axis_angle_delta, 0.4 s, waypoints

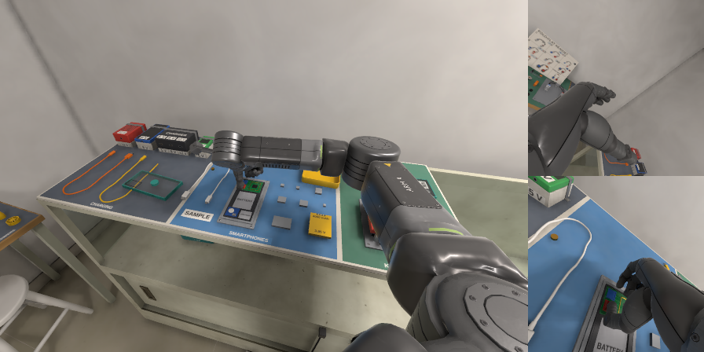R 548 -273 19, 3 -4 -100, 65 -76 5, 14, tips 18 26 109, 18 67 107, 6 44 74, -10 41 66, -22 39 59. L 411 406 376, 80 -59 -1, -59 -80 -4, 96, tips 15 12 123, 21 -106 124, 4 -106 125, -13 -107 122, -28 -104 102. Base. Head -32 39. Camera 65 -44 469, 66 -41 -63, -52 -85 0

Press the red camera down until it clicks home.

right position: -0.1 0.2 -0.4; rotation: -0.51 0.58 0.64 0.2; gripper: 1.8; thumb: -0.1 -0.3 -0.1; index: 0.0 0.0 0.0; middle: 0.0 0.0 0.0; ring: 0.0 0.0 0.0; little: 0.0 0.0 -0.1
left position: 0.1 0.0 0.0; rotation: 0.63 -0.77 -0.07 0.1
base: 0.0 0.0 0.0
head: 0.1 0.0
